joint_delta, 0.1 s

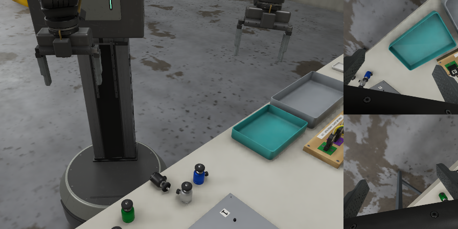R joints 136 -9 -130 103 -34 35 -157, 457 12 218, 0 0 -100, 0 100 0, 110. L joints 8 114 -2 128 -69 21 118, 348 498 231, 15 -9 -98, 24 97 -5, 110. Torso joints 691. Camera 1117 202 576, -81 6 -58, 6 100 2

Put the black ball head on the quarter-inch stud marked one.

R500500500500500500500500 L594450404505509460390500
